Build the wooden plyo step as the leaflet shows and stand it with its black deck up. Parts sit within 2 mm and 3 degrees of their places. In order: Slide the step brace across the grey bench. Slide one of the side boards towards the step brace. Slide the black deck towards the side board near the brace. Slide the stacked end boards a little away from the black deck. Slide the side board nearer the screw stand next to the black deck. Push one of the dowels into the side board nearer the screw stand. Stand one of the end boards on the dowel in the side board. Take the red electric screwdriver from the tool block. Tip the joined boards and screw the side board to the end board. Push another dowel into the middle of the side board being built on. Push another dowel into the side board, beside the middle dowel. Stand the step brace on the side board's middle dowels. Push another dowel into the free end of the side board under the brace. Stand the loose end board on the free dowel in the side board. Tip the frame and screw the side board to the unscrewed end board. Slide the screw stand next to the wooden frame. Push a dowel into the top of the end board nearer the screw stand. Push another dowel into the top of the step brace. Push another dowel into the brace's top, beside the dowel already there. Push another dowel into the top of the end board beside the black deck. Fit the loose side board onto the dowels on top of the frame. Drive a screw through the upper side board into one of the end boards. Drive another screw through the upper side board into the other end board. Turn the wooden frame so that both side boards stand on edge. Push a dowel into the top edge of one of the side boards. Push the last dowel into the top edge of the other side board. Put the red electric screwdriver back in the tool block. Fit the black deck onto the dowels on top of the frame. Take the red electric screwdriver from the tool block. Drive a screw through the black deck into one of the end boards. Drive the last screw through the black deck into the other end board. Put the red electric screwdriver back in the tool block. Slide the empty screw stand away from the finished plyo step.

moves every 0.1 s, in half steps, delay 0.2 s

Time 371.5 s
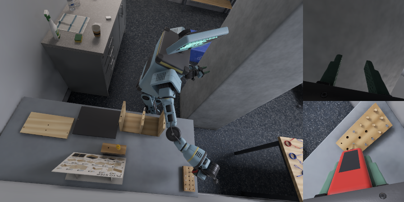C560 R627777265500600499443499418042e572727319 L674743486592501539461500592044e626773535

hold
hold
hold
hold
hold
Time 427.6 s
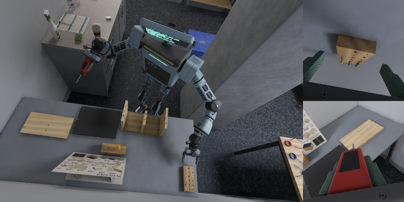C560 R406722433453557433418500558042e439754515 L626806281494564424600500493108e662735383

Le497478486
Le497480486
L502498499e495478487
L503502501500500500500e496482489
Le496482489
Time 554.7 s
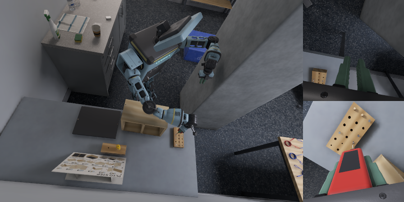C560 R605772341500600500430500429042e531723362 L647740441509599489600491497014e665695520

R500466500
R500480500
hold
hold
hold
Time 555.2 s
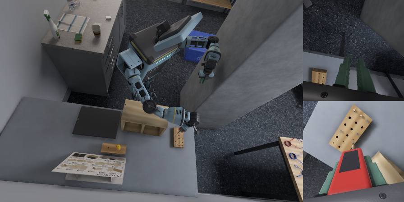C560 R604764341500600500430500429042e531720362 L648740441509599489600491497014e665695520

hold
hold
R498500501
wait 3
R492476510501498502500e493486493
R480452521500498504500e485480488
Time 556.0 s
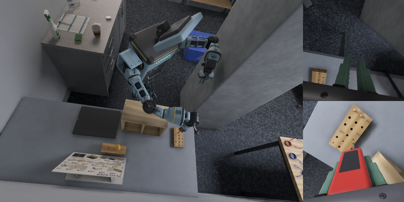C560 R604764341500600500430500429042e531720362 L648740441509599489600491497014e665695520

R468430531501498506500e477466481
R457422540502496508500e468446475
R455412542503496505500e461430475
R456410543504498502500e459422478
R460406541e457414484
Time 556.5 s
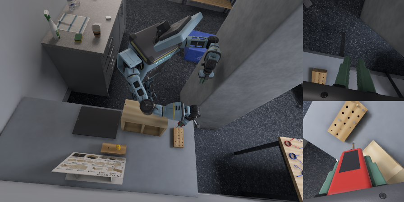C560 R596746350495600501432498427042e523708356 L648740441509599489600491497014e665695520

R461408540503500498500e456412489
R461408540501500495500e453410496
R458406542499500494500e453418500
R454412544500502496500e454426505
R450416545499504498500e455438507
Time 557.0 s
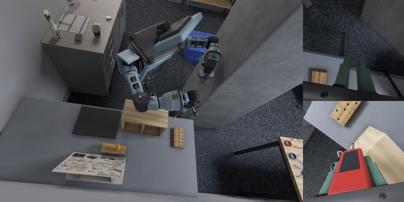C560 R584721362499600502433500426042e511685354 L648740441509599489600491497014e665695520

R444420543497504499500e452440510
R443436542497504499500e452442513
R463480527e464472506
R484520512501502502500
R497522502
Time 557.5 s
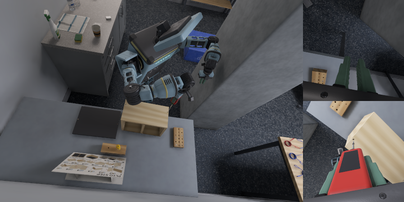C560 R571705373501600499430500428042e499671356 L647741441509599489600491497014e665695520

hold
R500498500
hold
R500500500
R509510495
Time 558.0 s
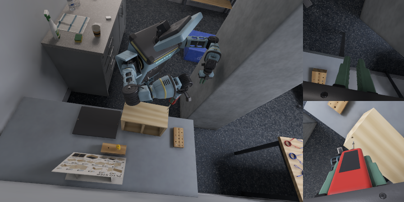C560 R570708373500600500430500429042e498672355 L647740441509599489600491497014e665695520

R515520491
R514520492
R506516494
R501514497
R498514501
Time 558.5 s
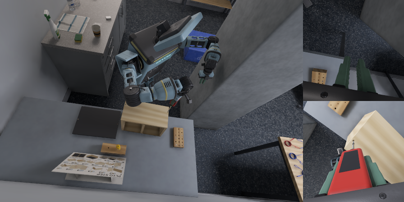C560 R573713371500600500430500429042e500675354 L648741441509599489600491497014e665695520

R498514501
R500514500
R500516500
R501516502
hold
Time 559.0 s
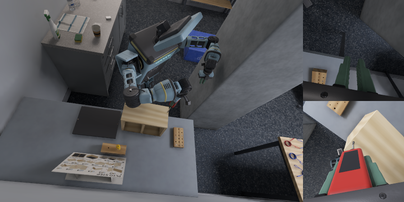C560 R573717371500600500430500429042e499677354 L648741441509599489600491497014e665695520

R500500500
hold
hold
R500502500
R500508500
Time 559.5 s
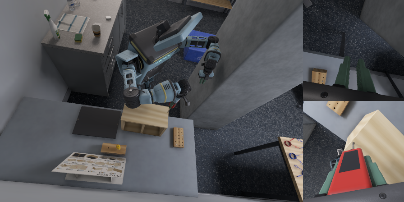C560 R573719371500600500430500429042e499678353 L648741441509599489600491497014e665695520

R500512500
R500514500
R500516500
hold
hold
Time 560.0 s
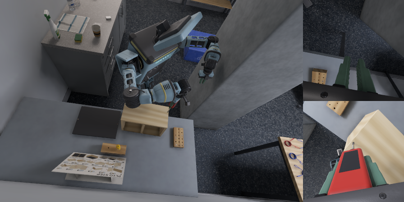C560 R573719371500600500430500429042e500678353 L647741441509599489600491497014e665695520

R502518499
hold
hold
hold
R502518499
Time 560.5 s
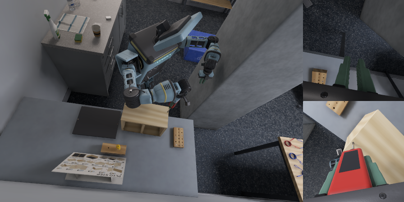C560 R573719371499600499430499428042e500678353 L647741441509599489600491497014e665695520

hold
hold
R502518499
hold
hold
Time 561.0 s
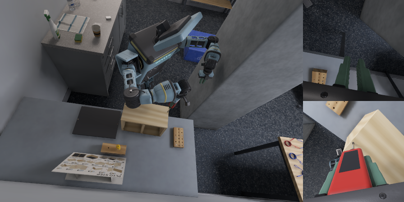C560 R573720371499600499430499428042e500678353 L647741441509599489600491497014e665695520

hold
hold
hold
hold
R502516499
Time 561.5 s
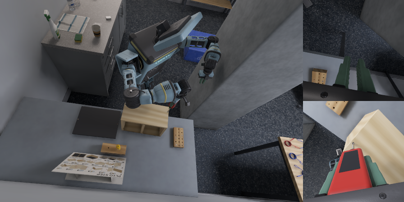C560 R573720371499600500430499428042e500678353 L647741441509599489600491497014e665695520

hold
R502516499
hold
R502518499
hold
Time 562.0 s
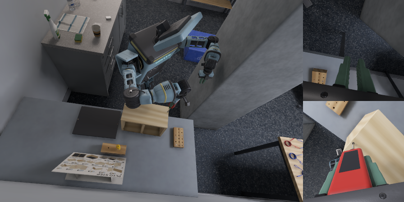C560 R573720371499600500430499428042e500678353 L647740441509599489600491497014e665695520

hold
R502518499
hold
R502518499
R502520499
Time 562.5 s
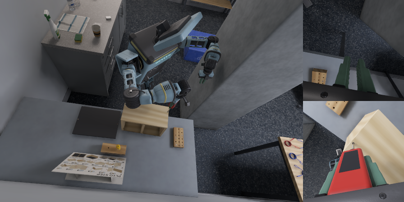C560 R573721371499600499430499428042e500679353 L647740441509599489600491497014e665695520

hold
R502520499
hold
R502520499
R502520499
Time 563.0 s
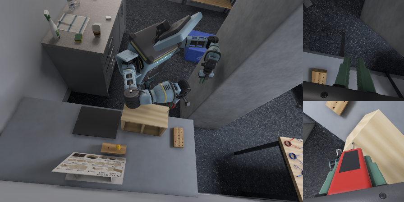C560 R573721371499600499431499428042e500679353 L647740441509599489600491497014e665695520

R502520499
R502522499
hold
hold
R502522499
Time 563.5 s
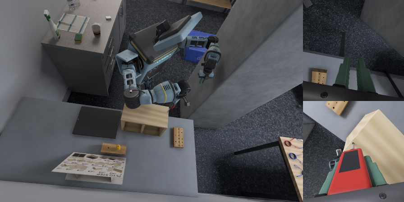C560 R573721371499600499431499428042e500679353 L647740441509599489600491497014e665695520

hold
R502522499
hold
R502524499
hold
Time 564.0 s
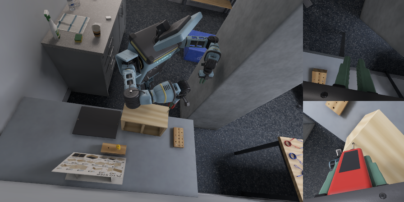C560 R573722371499600499431499428042e500679353 L647740441509599489600491497014e665695520

hold
R502524499
hold
R502524499
R501524497
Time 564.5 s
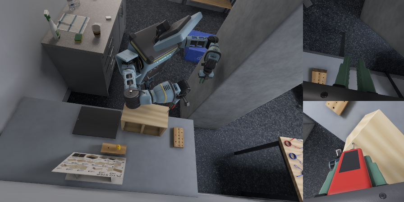C560 R573722372499600499431499428042e500679353 L647740441509599489600491497014e665695520

R501524497e493506497
R502524499e493506497
R502524499e496506498
hold
hold
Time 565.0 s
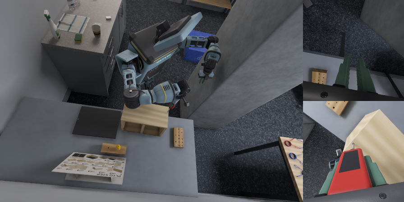C560 R572722371499600499431499428042e499679353 L647740441509599489600491497014e665695520

hold
hold
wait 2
R502524499
hold
hold
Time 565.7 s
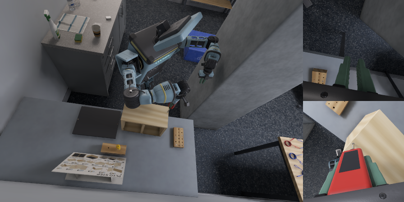C560 R572722372499600499431499427042e499678353 L647740441509599489600491497014e665695520

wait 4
R502514499
R502504499
R502492499
R500478500
R500460500
R500450500
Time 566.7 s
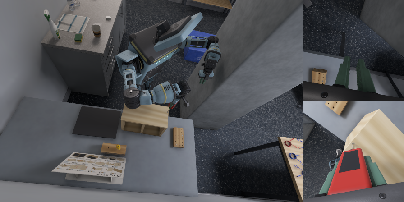C560 R573721371499600500430499429042e499678353 L648740440509599489600491497014e665695520

R501454502
R500464500
R500480500
R500494500
hold
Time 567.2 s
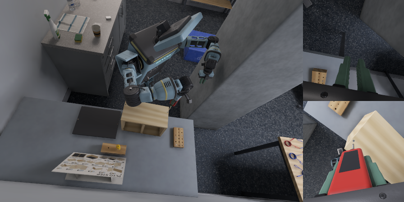C560 R573710371500600500430500429042e500674355 L648740441509599489600491497014e665695520

hold
hold
hold
R502502499
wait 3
R509518488
R521538473
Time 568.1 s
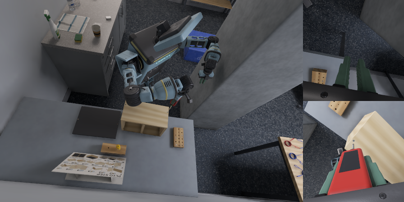C560 R573710371500600500430500429042e500674355 L648740441509599489600491497014e665695520

R532556460e517524494
R539568453e523528495
R541574449e527534495
R544576445499500498500e533538496
R544580445e537542499
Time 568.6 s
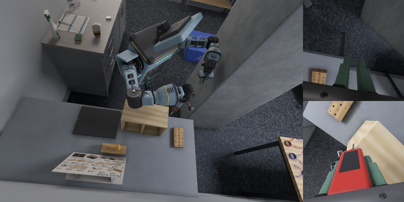C560 R579722363499600500430500429042e504679354 L648741441509599489600491497014e665695520

R544576445e539538502
R545578447e543538504
R545578447e545542508
R544574445e551542514
R543576448e554544519
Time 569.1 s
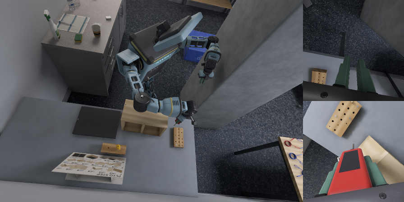C560 R592746346500600500430500429042e517693354 L647741441509599489600491497014e665695520

R535580458e549546519
R526580470e541546517
R516562483e523534511
R506548494e511526507
R502524499e504514502
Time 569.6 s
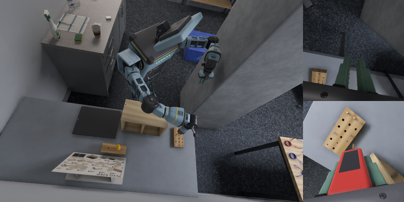C560 R602767335500600500430500429042e529704359 L648741440509599489600491497014e665695520

R500504500502500499500e501502502
hold
R501498502
hold
hold
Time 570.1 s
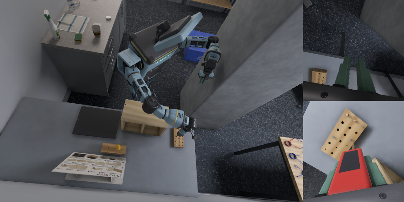C560 R602772334500600500430500429042e530706359 L648740441509599489600491497014e665695520

R500496500
R500494500
hold
hold
hold
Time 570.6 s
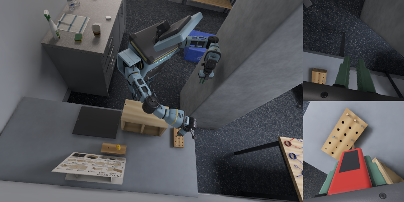C560 R602772334500600500430500429042e530706359 L648740441509599489600491497014e665695520

R508508498
R516514495
R512510497
hold
hold
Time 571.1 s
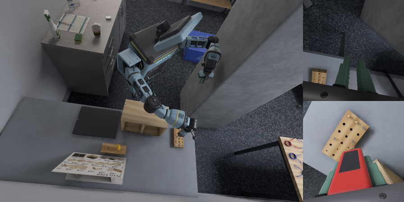C560 R604774334500600500430500429042e533708361 L648741441509599489600491497014e665695520

hold
hold
hold
R500504500
R500510500
R500514500
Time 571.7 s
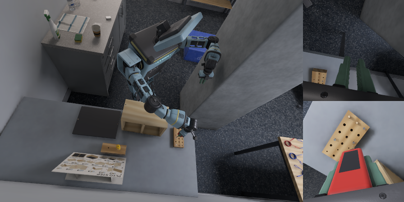C560 R604774333500600500430500429042e533708361 L648741441509599489600491497014e665695520

R500512500
R500508500
R498510501
R498514501
R500514500
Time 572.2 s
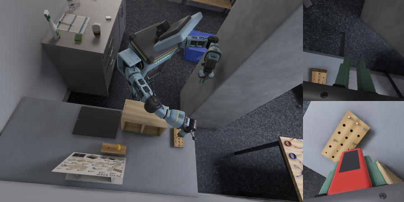C560 R604777333500600500430500429042e534709362 L647741441509599489600491497014e665695520

hold
hold
hold
hold
hold
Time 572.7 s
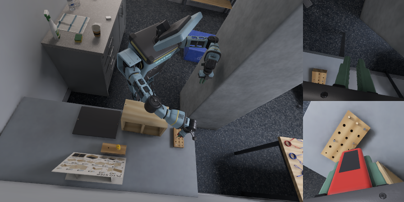C560 R604777333500600500430500429042e534710362 L647741441509599489600491497014e665695520

hold
hold
R498504501
R497498499
R498490501
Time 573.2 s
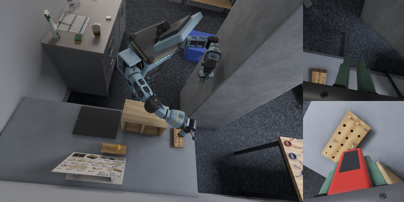C560 R604777333501600500430500429042e534710362 L647741441509599489600491497014e665695520

R500482500
R500474500
R500470500
R500466500
R500462500
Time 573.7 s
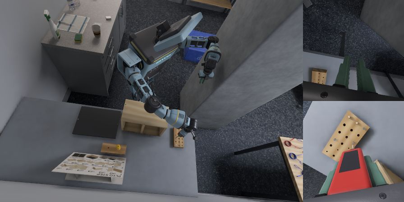C560 R604773333500600500430500429042e533708361 L648740441509599489600491497014e665695520

R500462500
R500466500
R498480501
hold
hold
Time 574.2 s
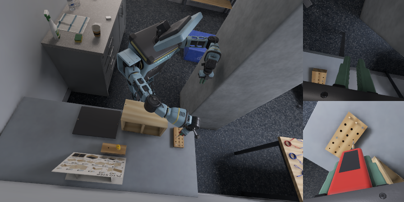C560 R604764333500600500430500429042e532704360 L648740441509599489600491497014e665695520

R504482518e496482498
R506462541
R508446556
R509440565500498500500
R509434572
